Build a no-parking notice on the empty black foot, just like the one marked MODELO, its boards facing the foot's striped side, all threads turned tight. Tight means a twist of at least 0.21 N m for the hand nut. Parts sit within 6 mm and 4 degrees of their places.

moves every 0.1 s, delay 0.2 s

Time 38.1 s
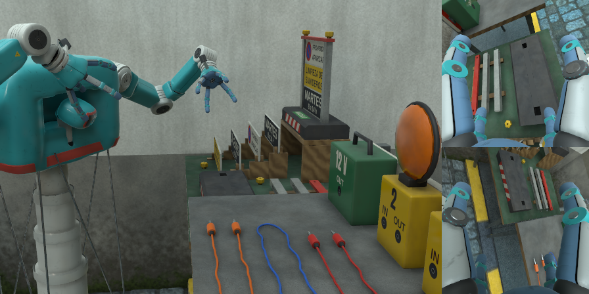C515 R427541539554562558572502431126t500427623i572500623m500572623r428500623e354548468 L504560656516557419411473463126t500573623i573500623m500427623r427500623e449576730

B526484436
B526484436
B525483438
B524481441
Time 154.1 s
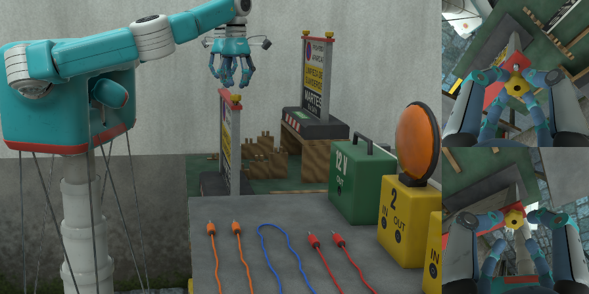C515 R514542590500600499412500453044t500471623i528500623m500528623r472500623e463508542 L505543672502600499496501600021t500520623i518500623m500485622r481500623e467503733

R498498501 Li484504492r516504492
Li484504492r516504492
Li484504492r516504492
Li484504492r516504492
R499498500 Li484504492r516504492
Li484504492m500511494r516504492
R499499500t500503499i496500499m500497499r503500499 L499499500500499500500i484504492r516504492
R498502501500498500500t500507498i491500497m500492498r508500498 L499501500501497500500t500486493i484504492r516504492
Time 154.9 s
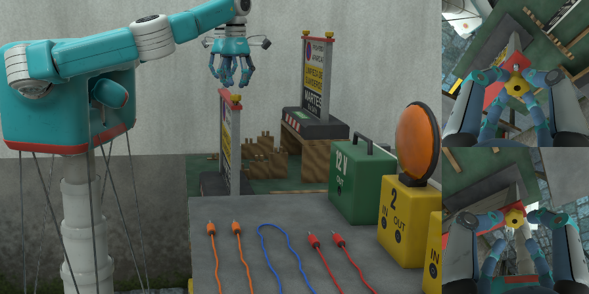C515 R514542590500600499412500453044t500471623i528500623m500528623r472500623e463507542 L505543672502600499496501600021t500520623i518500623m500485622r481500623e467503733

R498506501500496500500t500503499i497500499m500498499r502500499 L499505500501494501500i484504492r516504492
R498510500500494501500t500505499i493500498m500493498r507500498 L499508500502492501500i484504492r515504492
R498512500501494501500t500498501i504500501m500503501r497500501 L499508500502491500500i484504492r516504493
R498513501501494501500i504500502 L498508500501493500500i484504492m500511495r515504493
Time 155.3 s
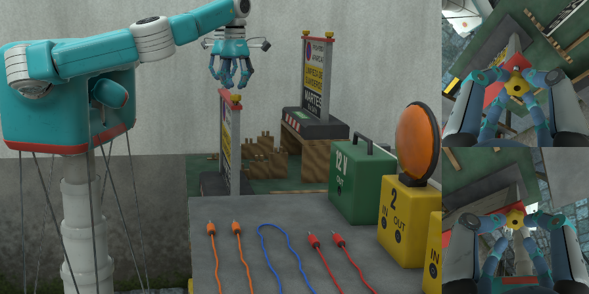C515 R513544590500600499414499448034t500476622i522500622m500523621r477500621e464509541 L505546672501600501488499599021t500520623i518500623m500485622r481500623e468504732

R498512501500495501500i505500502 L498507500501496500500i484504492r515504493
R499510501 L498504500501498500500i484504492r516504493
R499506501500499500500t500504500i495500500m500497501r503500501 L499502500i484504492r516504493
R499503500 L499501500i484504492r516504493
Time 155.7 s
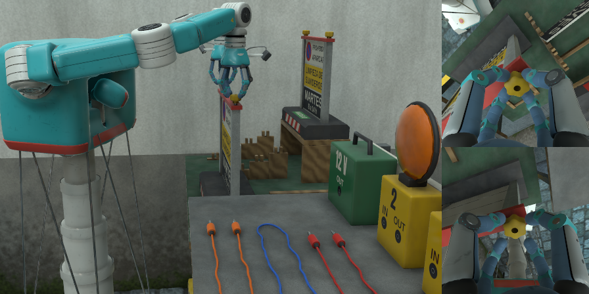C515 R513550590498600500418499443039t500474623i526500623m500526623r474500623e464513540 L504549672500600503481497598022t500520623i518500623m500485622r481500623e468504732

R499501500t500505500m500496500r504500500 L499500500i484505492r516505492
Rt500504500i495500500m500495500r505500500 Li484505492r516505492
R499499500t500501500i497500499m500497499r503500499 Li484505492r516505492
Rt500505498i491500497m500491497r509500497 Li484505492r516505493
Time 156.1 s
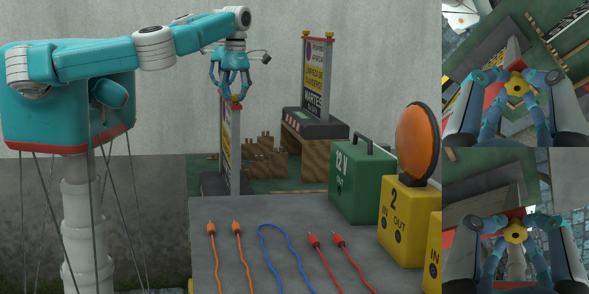C515 R513551590499600500418499443029t500479623i521500623m500522623r478500623e465514540 L504550672500600503481497598022t500520623i518500623m500485622r481500623e468505732

Rt500507497i488500495m500488495r511500495 Li484505492r516505493
R499498500500513500500t500505498i493500497m500493497r506500497 L499499500499513501500t500493497i492503497m500505498r508503497
R499498500500536500500t500505498i492500497m500493497r507500497 L499499501499537501500t500501500i499500500m500501500r501500500
R499498500500553500500t500507497i490500496m500491496r508500497e500497500 L499499501499553501500t500499500i499500500
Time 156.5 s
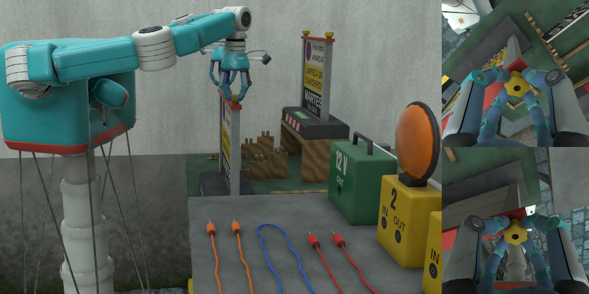C515 R513551590498600500414499449025t500481623i518500623m500519622r482500622e465514540 L504550672500600502488498599022t500520623i518500623m500485622r481500623e468505732

R499498500500558500500 L499499501499559501500
R499498500500559500500 L500499501499560501500
R499498501500560500500 L500499501499560501500
R499498501500560500500 L500499501499560500500e499501501
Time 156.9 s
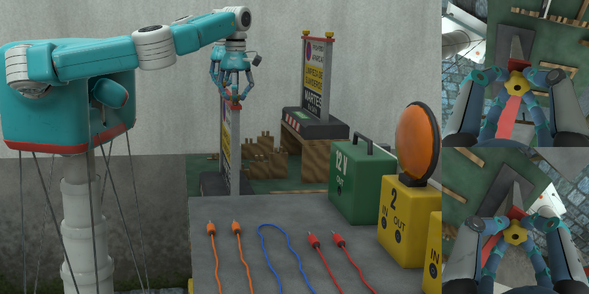C515 R513551590498600500404499528025t500481622i518500623m500519622r482500622e465513540 L505550672500600501565499576024t500522624i520500624m500484623r480500624e468507733

R499498500500560500500 L499499501499560500500t500497499i497500499
R499498500500559500500e499496499 L499499500500560500500t500496499m500502499r503500499
R499498500500559500500 L499499500500560500500i496500499
R499498500500559500500 L499499500499560500500m500503499
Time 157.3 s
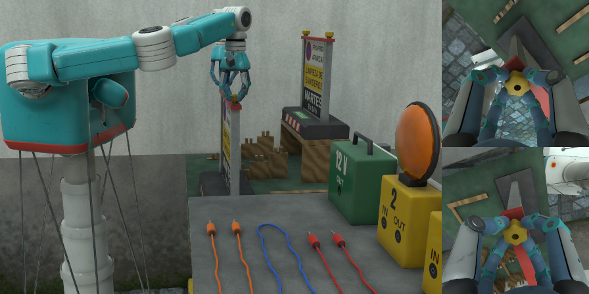C515 R513552590498600500451499587025t500481622i518500623m500519622r482500622e465514540 L505550672500600500600500508024t500522624i520500624m500484623r480500624e468507734

R499498500500560500500 L499499500499561500500t500495498
R499498501500559500500 L499499499500560500500i495500498r504500498
R499498500500559500500 L499499499500560500500
R499498500500560500500e500498499 L499499500500560500500t500495497m500504498e500502500
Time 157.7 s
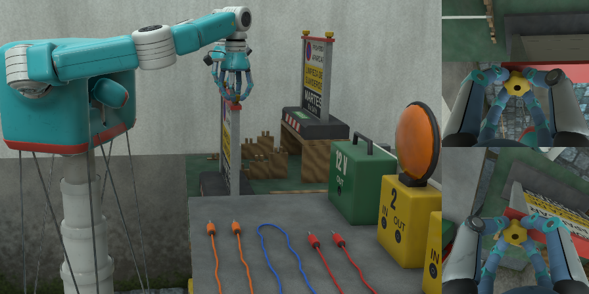C515 R513552590498600500536501593025t500481622i518500623m500519622r482500622e464513540 L505550672500600499569499427023t500521624i520500624m500484623r480500624e468509734

R499498500500560500500 L499499500500560500500i494500497r505500498
R499498500500560500500 L499499500500560499500t500494498
R499498500500559500500 L499499500500560500500t500494498m500504498
R499498501500559499500i491499495r509499496 L499499500500560500500t500495498i494500498
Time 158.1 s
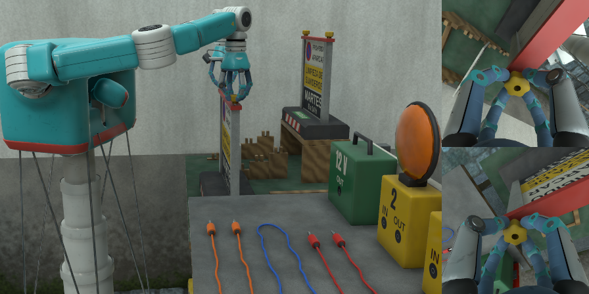C515 R513552590498600500598502521025t500481622i518500623m500519622r482500622e464513540 L505550672501600500476500403023t500521623i519500623m500484623r481500623e469511734

R499498500500559499500i491499495r509499496e499496498 L499499500500560500500t500493497i490500496m500508497r510500496
R498498500500560500500i491499496r509499496 L498499500500560500500t500492496i488500495m500510495r511500495e500503501
R498498500501560500500i491499496r508499496 L498499500500560500500m500509496
R499498500500560500500 L499499500500561500500i489500496r510500496
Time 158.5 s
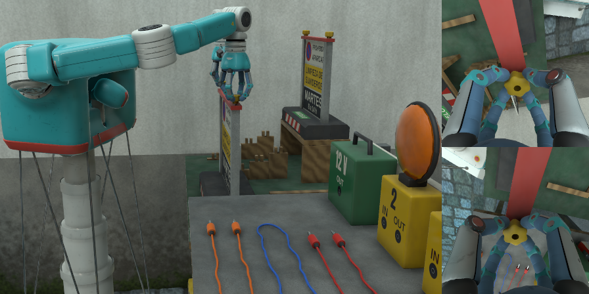C515 R513552590499600499585501448024t500481622i518500622m500519622r482500622e464513540 L505550672500600500415500447022t500521624i519500623m500485622r481500623e470513734

R499498500500559500500i491499496r508499496 L499498500500560500500t500491496i488500495m500510496r511500495
R499498501500559500500t500503498i495499498m500496498r504499498 L499498501500560500500t500495498i494500498m500505498r506500498
R499498500500560500500t500501500i499500500m500499500r500500501 L499499500500560500500t500500501i500500499m500500499r501500500e501503500
R499498500500546500500t500498500i502500500m500501500r499500500 L499499500500546500500t500502500i502500500m500498500r498500500
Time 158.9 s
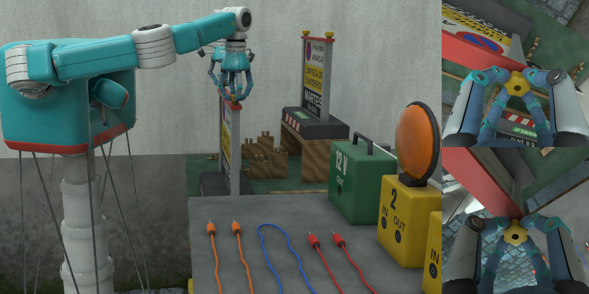C515 R513552590498600500502500400025t500481622i518500622m500519622r482500622e464513540 L505550672500600499410500544022t500521623i519500623m500485623r481500623e471516733

R499498500500522499500t500497500i503500500m500503500r497500500 L499499500500523499500t500503500i503500500m500497500r497500500
R499498500500493499500t500497500i503500500m500503500r497500500 L499499501500493499500t500503499i503500500m500496500r496500500
R499499500500464500500r497500500 L499498501500464500500t500503500i503500500m500496500r496500500
R499499500500446500500i503500500m500502500e500498500 L498498500500447500500t500501500i503500500m500494500
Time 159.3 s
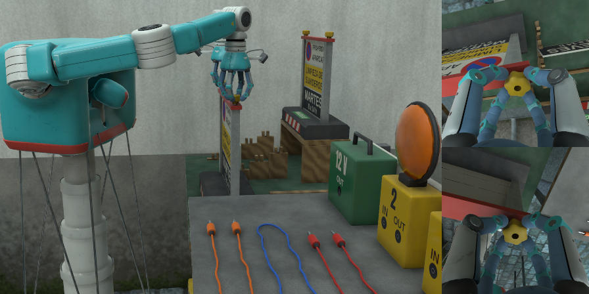C515 R513551590499600500468500405031t500478623i521500623m500522622r479500622e464513539 L505550672501600499431501572029t500524624i522500623m500482622r479500623e471516733

R499499501500441500500t500499500m500502500r498500500 L499498500500441500500m500494501r498500500
R499498500499441500500t500499500i502500500 L499499500500441500500
R499499500500441500500t500499500m500502500r498500500 L499499500500441500500i501500500r499500500
R499499500500441500500t500499500 L499498500500440500500e497494502
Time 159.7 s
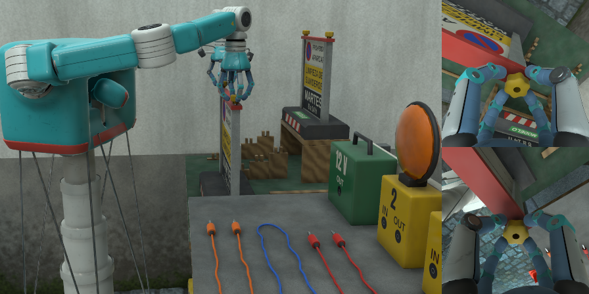C515 R513552590499600500539501408034t500476623i524500623m500523623r477500622e464512539 L505550672500600500400500508035t500526623i524500623m500477623r476500623e470515733

R499498500500440500500i501500500r498500500 L499498500500440500500m500499500
R498498501500440500500r499500501 L499498500500441500500
R499499501500440500500e499500499 L499499501499441500500
R499499500500441500500 L499499501500440500500
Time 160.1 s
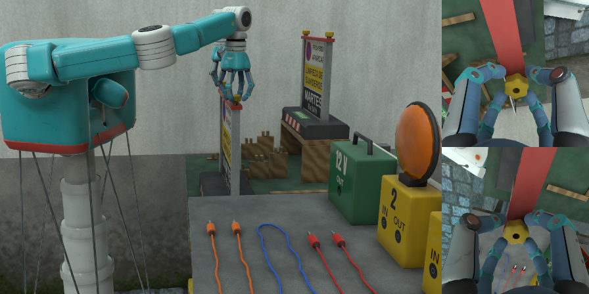C515 R513551590498600500596502472036t500475623i525500623m500525623r475500622e464513540 L505550672500600500431500428037t500525623i525500623m500475623r475500623e470513733

R499498500500440499500 L499499500500440500500
R499499500500441500500 L499498499500441499500e498494500
R499499500500441500500 L499499500500440500500
R499498501500440500500e499497500 L499499501500440500500
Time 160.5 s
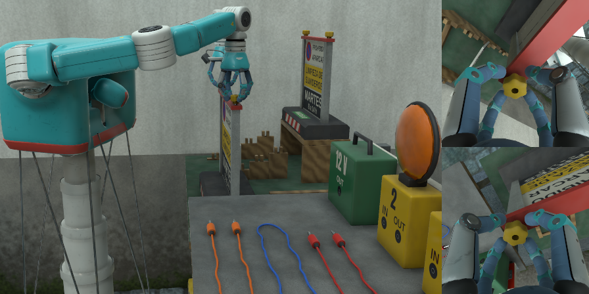C515 R513552590498600500576501565036t500475623i525500623m500525623r475500623e465514540 L505550672500600500522499403037t500525623i525500623m500475623r475500623e469511734

R499498500500440499500 L499499501500440500500
R499498500500440499500 L499498500500440500500
R499499500499440500500 L499498499500441500500
R499499500499441500500 L499498500500441500500e498494500
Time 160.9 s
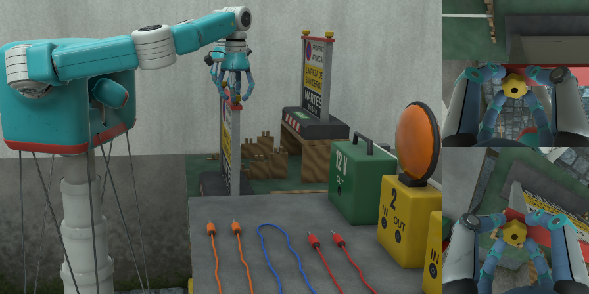C515 R513551590499600500497500600036t500475623i525500623m500525623r475500623e464513539 L505550672500600499590500456037t500525623i525500623m500475623r475500623e468509734

R499499501500441500500 L499499501500441500500
R499498500500440500500 L499499500500440500500
R499498500500440500500e500497501 L499499500500440500500
R499498500500440500500 L499498500500440500500
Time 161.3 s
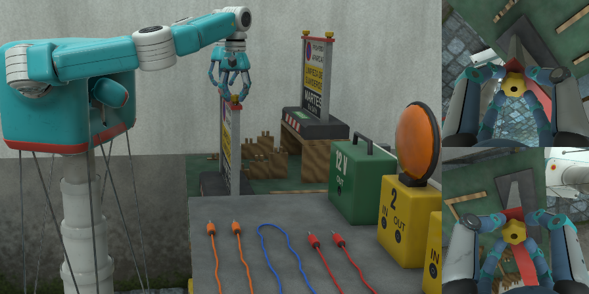C515 R513552590498600500421499561036t500475623i525500623m500525623r475500623e465514540 L505550672500600499591500541037t500525623i525500623m500475623r475500623e468507734

R499498500500441499500 L499498500500440500500e498494500
R499499500500440499500t500504501i496500501m500496501r505500500 L499498500500440500500t500494500i495500500m500505500r505500500
R499499500500440500500 L499499500500441500500
R499499500500453500500t500505500i495500500m500496500r506500500 L499500501500453500500t500494500i494500500m500505500r505500500
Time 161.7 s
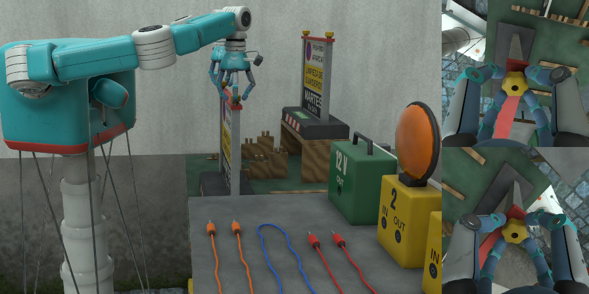C515 R513551590499600500402499478035t500476623i525500623m500525623r476500623e465513539 L505550672500600499525501597035t500524624i524500623m500476623r476500623e467505734

R500499501500477500500t500502499i497500499r502500499 L499499501500477500500t500497499i496500499m500504499r504500499
R499498500t500506498i492500497m500492497r507500497 L499498500t500494497i491500496m500508496r508500496
Rt500508496i487500494m500488495r512500494 Lt500491495i487500493m500514493r512500494
R499498500t500510496i485500493m500486494r515500493 Li489500495m500512494r510500495
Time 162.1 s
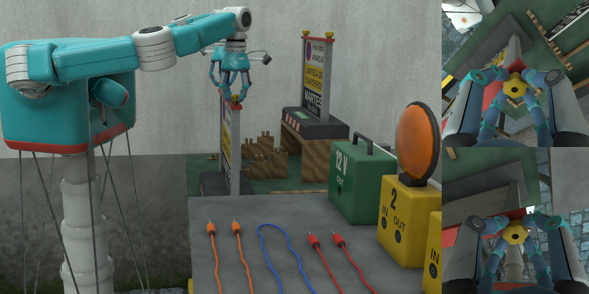C515 R513552590498600500421499439026t500481623i521500623m500520623r480500623e465514540 L505550672500600499483501599026t500519623i519500623m500480623r481500622e467505734

Rm500488495 Lt500491496i488500495m500513494r511500495
hold
Rt500509496i486500494 L498496500t500494497i491500496m500510496r508500497
R499497500i485500493m500488494r515500493
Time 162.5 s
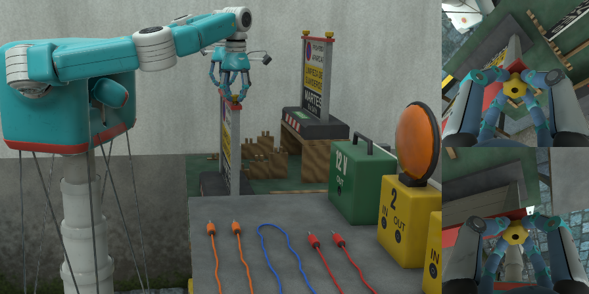C515 R513552590498600500420499439022t500482622i519500623m500518622r481500622e465514540 L505550672500600499484501599024t500518622i519500622m500481622r482500622e467505734

hold
R498497500m500487494 Lt500493497
Rt500510495i484500493
R498497500500504500500 L499497500500504500500
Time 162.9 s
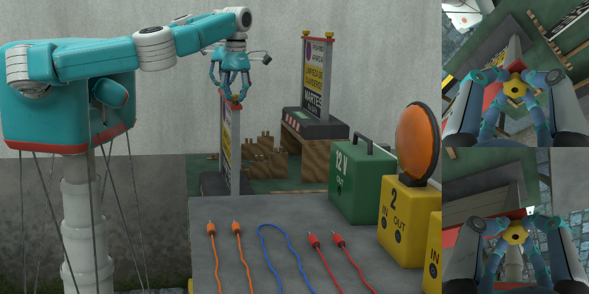C515 R513552590498600500420499439022t500482622i519500623m500518622r481500622e465514540 L505550672500600499484501599025t500519622i519500622m500481622r482500622e467505734

R499497500500525500500 L499497500500524500500
R499497500500547500500e500497501 L498497500500546500500
R498497500500557500500 L498497500500557499500
R498497500500559499500 L498497500500559499500
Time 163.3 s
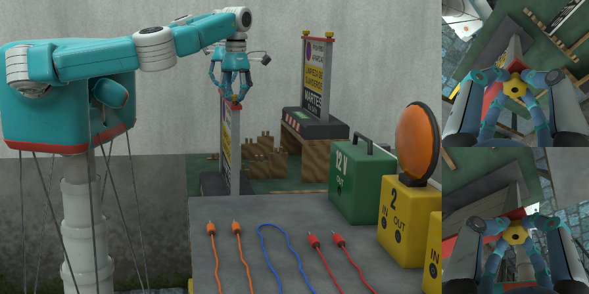C515 R513552590498600500404498471022t500482622i519500623m500518622r481500622e465514540 L505550672500600499518501598024t500519623i519500622m500481622r482500622e467506734

R498498500500560500500 L498497500500559500500e500500500
R499498500500560500500 L499497500500560500500
R499497500500560500500e500498501 L499497500500560500500
R498497501500560500500 L499497500500559500500i490500496m500511496r509500496
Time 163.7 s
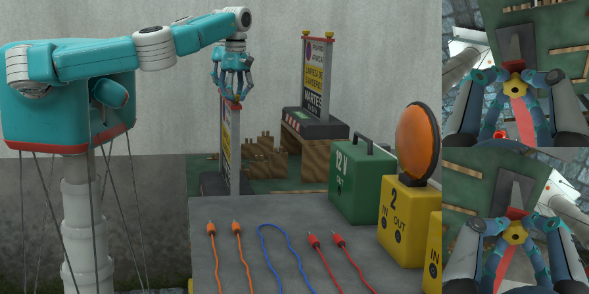C515 R513552590498600500417499556022t500482622i519500623m500518622r481500622e465514540 L505550672500600499587500548024t500519623i519500622m500481622r482500622e467507734

R498497500500560500500 L498497500500559499500
R498498500500559500500 L498497500500559499500
R499498500500560500500e498497498 L498498500500560500500
R499498500500560500500 L499498500500560500500
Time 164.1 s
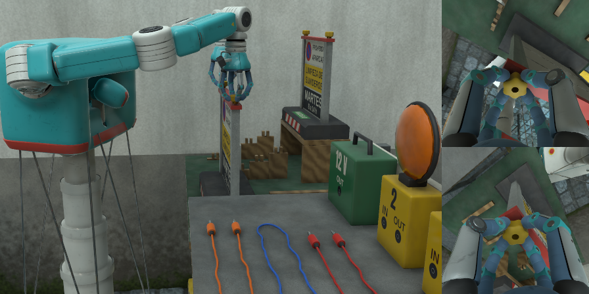C515 R513552590498600500480500598022t500482622i519500623m500518622r481500622e465514540 L505550672500600499597499474024t500519623i519500623m500481623r482500622e468508734

R499497500500560500500 L499497500500560500500
R498497500500560500500 L499497500500560500500e501502500
R498497500500559500500 L499498500500559499500
R498497500500560500500 L498498500500559499500
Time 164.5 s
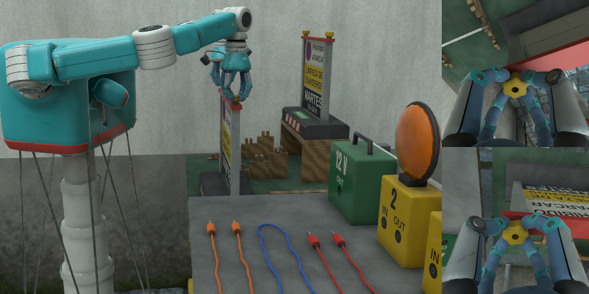C515 R513552590498600500571501571022t500482622i519500623m500518622r481500622e464513540 L505550672500600500531500405024t500519623i519500623m500481623r482500622e469511734

R498497501500560500500 L498497501500559500500
R499498501500560500500e499497500 L499497501500560500500
R499498500500560499500 L499497500500560500500
R498497499500560499500 L498498500500559500500e501503500
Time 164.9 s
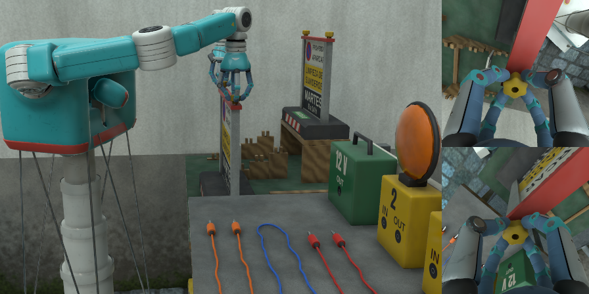C515 R513552590498600500599502489022t500482622i519500623m500518622r481500622e464513540 L505550672501600500446500416024t500519623i519500623m500481623r482500622e469513734

R498497499500559500500 L498498499500559500500
R499497500500560500500 L498497500500560500500
R499498501500560500500 L499498500500559500500
R498498500500560500500t500507497i488500495m499490496r512500495 L499498500500559500500t500495498i493500497m500508496r506500497e501503500
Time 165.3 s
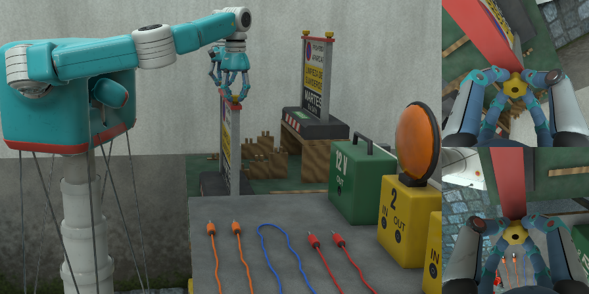C515 R513552590499600500555500416022t500482622i519500623m500518622r481500622e464513539 L505550672500600500401500488024t500519623i519500623m500481623r482500622e470514734

R498497500501559500500t500502499i496500499m500497499r504500499 L498498500500559500500t500498499i498500499m500503499r502500499
R499497500500556500500t500499500i501500500m500501500r499500500e499498500 L498497500500556500500t500501500i501500500m500499500r499500500
R499498500500535500500t500498500i502500500m500502500r498500500 L499497500500535500500t500502500i502500500m500498500r498500500
R498498501500509500500t500497500i503500500m500503500r497500500 L499498500500509500500t500503500i503500500m500497500r497500500
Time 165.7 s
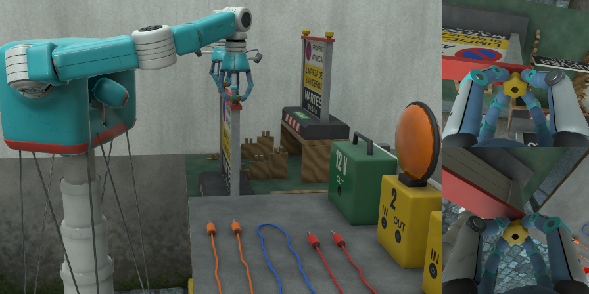C515 R513552590498600500481500402023t500481623i520500623m500518622r480500623e464513539 L505550672500600499420500560025t500519623i519500623m500480623r482500622e470516734

R499498500500478500500t500497500i503500500m500503500r497500500 L499499500500478500500t500504500i503500500m500496500r497500500
R499499500500453500500t500497500 L499499500500453500500t500503500
R499499500500442499500t500498500m500503500e500500498 L499499501500442500500t500502500i502500500m500497500r498500500
R499499500500440499500t500498500i501500500r499500500 L499498500500441500500t500501500i502500500r498500500
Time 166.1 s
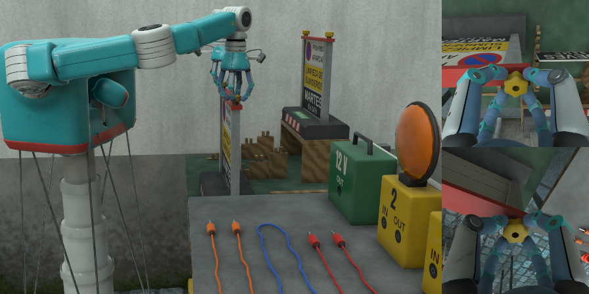C515 R513552590498600500495500400031t500478623i524500623m500522623r477500623e464513540 L505550672500600499412501548033t500523623i523500623m500477623r478500622e471516733

R499498500500440500500m500502500r499500500 L499498500500440500500t500501500e497492501
R499499500499441500500r499500500 L499499500500440500500r498500501
R499498500500441500500t500499500m500501500r499500500 L498499501500441500500
R499498501500441500500e499499499 L498499500500441500500
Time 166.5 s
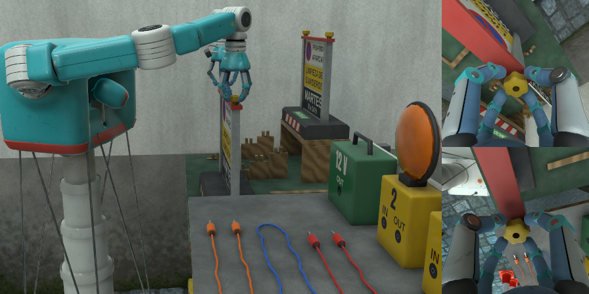C515 R513552590499600500574501433035t500476623i524500624m500524623r476500623e464513539 L505550672500600500408500462036t500525623i525500623m500475623r476500623e470513734

R499499501500440500500 L499498500500440500500
R499499500500440500500 L499498500500441500500
R499499500500440500500 L499499500500441500500
R499498500500441500500 L499499500500441500500
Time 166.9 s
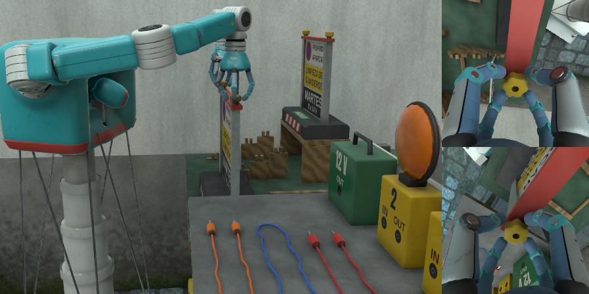C515 R513552590498600500599502516036t500475623i524500624m500524623r475500623e465513540 L504550672500600500471500404036t500525623i525500623m500475623r475500623e469512734

R499498500500440500500e500498501 L499498501500440500500
R499498500500441499500 L499498501500440499500e496492501
R499498500500441499500 L499498500500440499500
R499499500499441500500 L499498500500441500500
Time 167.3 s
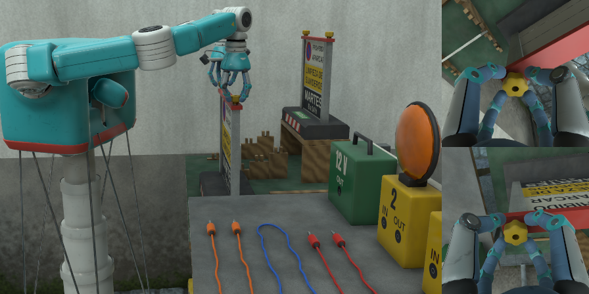C515 R513552590498600500560501580036t500475623i524500624m500524623r475500623e465513540 L505550672500600499546500411036t500525623i525500623m500475623r475500623e469511734

R499499501499440500500 L499499500500440500500
R499499501500440500500e500498500 L500499500500440500500
R499499500500440500500 L499499500500440500500
R499498499500440500500 L499498500500441500500
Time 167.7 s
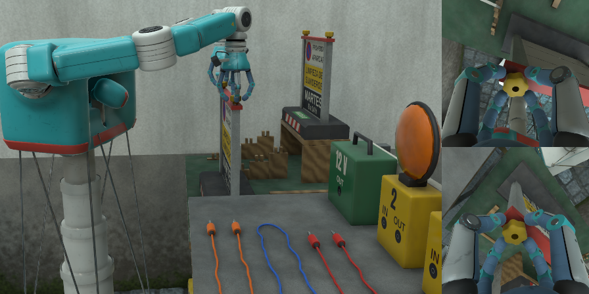C515 R513552590498600500466500594036t500475623i524500624m500524623r475500623e465513540 L505550672500600500600500490036t500525623i525500623m500475623r475500623e468508734

R499498501500440500500 L499499501500441500500
R499498501500440500500 L499499500500440500500
R499499500500441499500 L499498500500440500500e498494500
R499499499500441499500t500503500i495500499m500497500r504500500 L499498500500441500500t500497500i496500500m500504500r505500500
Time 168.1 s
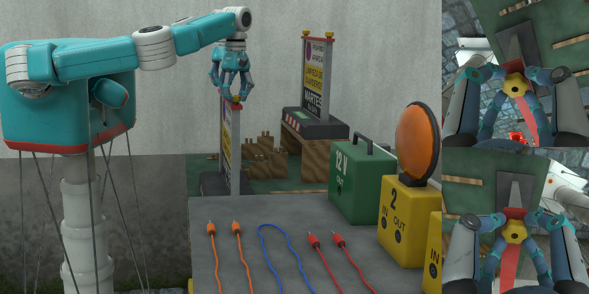C515 R513552590498600500405498532036t500475623i524500624m500524623r475500623e465514540 L505550672500600500570500571036t500525623i525500623m500475623r475500623e468507734

R499498499500440500500t500504500i494500499m500496500r505500500e499498498 L499498500500440500500t500496500i495500500
R499498501500445500500i494500500r505500500 L499499500500444500500t500496500i495500500m500505500r506500500
R499498501500465500500t500504500i497500500m500496500r504500500 L499499501500465500500t500496500i496500500m500504500
R499499500500487500500t500501500i498500499m500498500r503500499 Lt500497499i495500498m500505498r506500498
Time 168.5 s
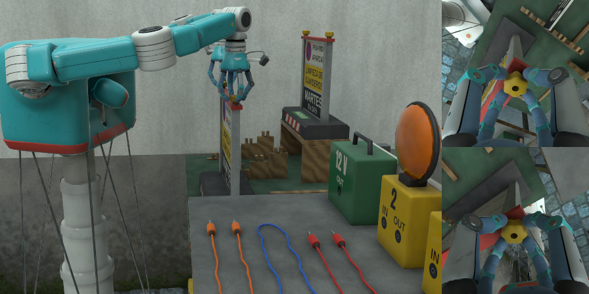C515 R513552590498600500409499457031t500478623i520500623m500522623r478500623e465514540 L505550672500600500501500600030t500522623i522500623m500478623r478500623e467505734

R499499500t500504498i493500497m500493497r507500497 L499499500500498500500t500493497i489500495m500511495r511500495
Rt500507497i489500495m500489495r512500495 Lt500490495i484500492m500516492r516500492
Rm500489495r511500495 Li486500493
Rt500507497 Lr514500493
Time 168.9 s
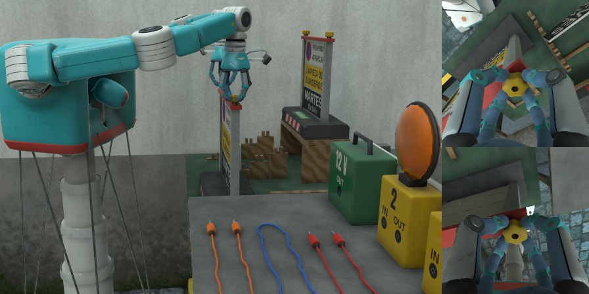C515 R513552590498600500420499440027t500480622i518500622m500520622r481500623e465514540 L505550672500600500480500598025t500519622i518500622m500481622r482500622e467505734

hold
R499498500500504500500t500507497i490500495m500489495r511500495 L499498500500504499500
R499498500500525500500t500508497i489500495 L499498500500525499500
R499498500500547500500m500488495 L499498500500547500500
R499498500500557500500r512500495 L499498500500558500500
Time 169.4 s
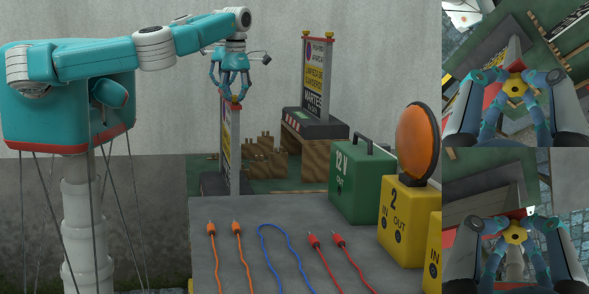C515 R513552590498600500416499445026t500480622i517500622m500520622r482500622e465514540 L505550672501600500487500599024t500519622i518500622m500481622r483500622e467505734

R499498500500559500500t500508496r512500494e500497500 L499498500500560500500e500501500
R498498500500560500500i489500494m500487494 L498498500500559500500
R498498500500560500500t500509496i488500494r513500494 L498498500500559500500
R499498501500560500500 L499498500500560500500
